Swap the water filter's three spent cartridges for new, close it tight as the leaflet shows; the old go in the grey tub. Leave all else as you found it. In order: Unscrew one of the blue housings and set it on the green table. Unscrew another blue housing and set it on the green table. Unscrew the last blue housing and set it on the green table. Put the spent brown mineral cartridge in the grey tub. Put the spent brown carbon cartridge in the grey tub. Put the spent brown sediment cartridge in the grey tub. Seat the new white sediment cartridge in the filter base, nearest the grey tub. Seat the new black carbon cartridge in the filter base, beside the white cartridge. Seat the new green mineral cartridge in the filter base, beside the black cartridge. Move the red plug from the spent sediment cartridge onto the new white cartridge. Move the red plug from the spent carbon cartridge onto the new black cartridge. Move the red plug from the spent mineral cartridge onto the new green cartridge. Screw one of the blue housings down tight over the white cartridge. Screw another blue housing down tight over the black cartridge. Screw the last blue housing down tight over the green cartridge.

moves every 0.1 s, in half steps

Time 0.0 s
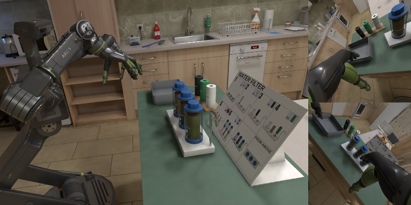C525 R460570460499600500590501544096t515488623i521606624m504606625r487607622l472604602e401559395 L460595550499600500411499455096t515512623i521394624m504394625r487393622l472396602e397559603

R499498501 L499498501
R499494501 L499494501
R497484503e500488500 L499484501e501486499
R497470503e501474499 L497472500e501472499
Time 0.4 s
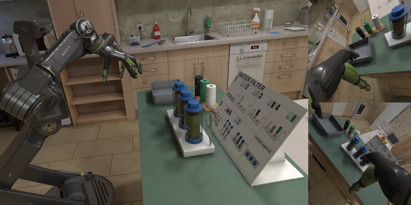C525 R460568460499600500590501544096t515488623i521606624m504606625r487607622l472604602e401557395 L460593550499600500411499455096t515512623i521394624m504394625r487393622l472396602e397558603

R499458501e501464499 L499460501e501460499
R499450501e500456500 L497450503e500454497
R499444501e497450503 L497444503e500452497
R497450503e499454501 L499450501e500456497
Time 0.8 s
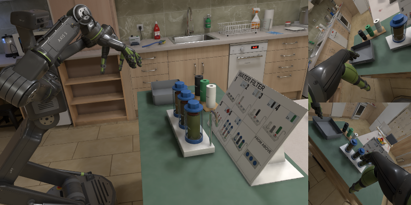C525 R460557460499600500590501544096t515488623i521606624m504606625r487607622l472604602e401547395 L460582550499600500411499455096t515512623i521394624m504394625r487393622l472396602e397549603

R497456503e500462500 L497458500e503460497
R497458500e501464499 L497460500e501460499
R497458500e501464499 L497458500e501458499
R497456503e501460499 L499456501e501458499
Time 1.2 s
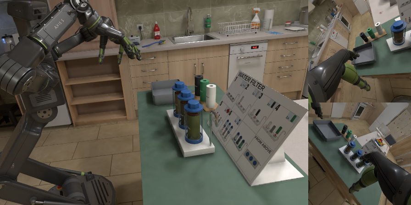C525 R460548460499600500590501544096t515488623i521606624m504606625r487607622l472604602e401538395 L460573550499600500411499455096t515512623i521394624m504394625r487393622l472396602e397539603

R497454503e500458500 L497454503e501456499
R497454503e500460500 L496456501e501458499
R497456500e501462499 L496458501e501460499
R497458500e501462499 L497458500e501458499
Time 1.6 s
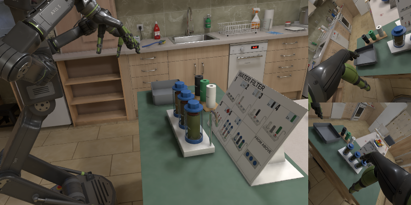C525 R460538460499600500590501544096t515488623i521606624m504606625r487607622l472604602e400528395 L460564550499600500411499455096t515512623i521394624m504394625r487393622l472396602e397530603

R497462500e503468497 L497462500e501458499
R496474501e504478496 L497474500e503468500
R497488503e503492497
L497496503
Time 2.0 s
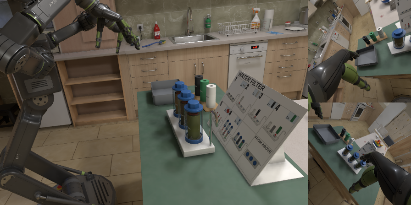C525 R460534460499600500590501544096t515488623i521606624m504606625r487607622l472604602e401523395 L460560550499600500411499455096t515512623i521394624m504394625r487393622l472396602e397524603

R496496501
hold
hold
hold
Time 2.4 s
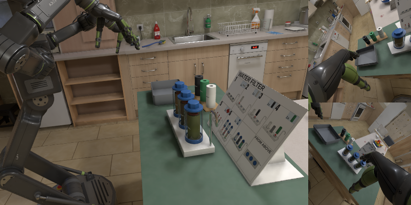C525 R460534460499600500590501544096t515488623i521606624m504606625r487607622l472604602e401523395 L460560550499600500411499455096t515512623i521394624m504394625r487393622l472396602e397524603

B502496496
B505489488
B509481478
B512473469
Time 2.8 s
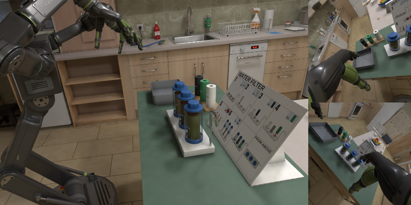C525 R461534452499600500592501540096t515488623i521606624m504606625r487607622l472604602e401523390 L466559541499600500409499459096t515512623i521394624m504394625r487393622l472396602e404524598

B515465462
B518459455
B521453448
B522449443
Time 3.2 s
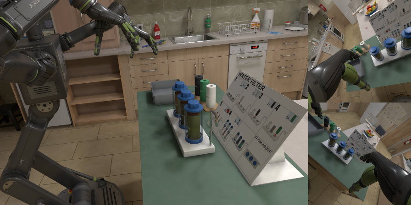C525 R468534422499600500596501526096t515488623i521606624m504606625r487607622l472604602e398523371 L485560510499600500404499473096t515512623i521394624m504394625r487393622l472396602e429524577

B522446439
B523443437
B524442436
B524443437
